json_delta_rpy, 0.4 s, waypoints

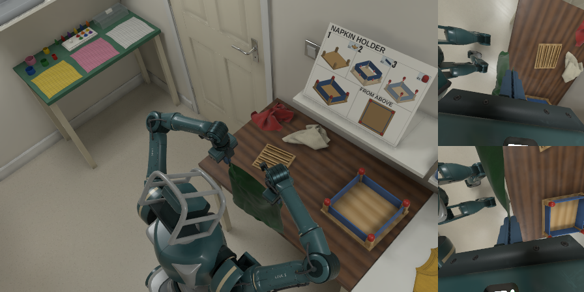R 349 -135 1088, 10 10 -99, 100 0 10, 2. L 350 135 1084, 11 6 -99, 99 1 11, 2. Base. Camera -181 -650 2369, 34 52 -78, 72 -68 -14

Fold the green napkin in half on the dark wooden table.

{"right": {"position": {"x": 2.5, "y": -0.1, "z": -1.5}, "rotation": {"roll": 0.0, "pitch": 0.2, "yaw": -0.1}}, "left": {"position": {"x": 2.1, "y": -1.4, "z": -1.1}, "rotation": {"roll": -0.2, "pitch": 0.5, "yaw": -0.1}, "grip": 0.00}, "base": {"forward": -5.5, "left": 2.7, "turn_left": -0.5}}
